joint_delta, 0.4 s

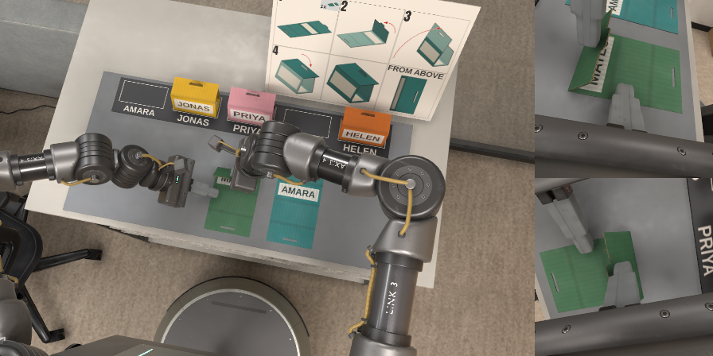R joints 94 9 -106 95 -55 3 -93, 508 24 835, 1 34 -94, 100 -2 1, 0. L joints 76 42 -105 110 -25 7 -120, 458 75 800, -1 -77 -63, -100 2 0, 0. Torso joints 661. Base. Camera 269 -106 1879, 22 5 -97, 17 -99 -1

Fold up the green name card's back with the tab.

R470501489520513462505500 L499497497496496498500500 B500500500
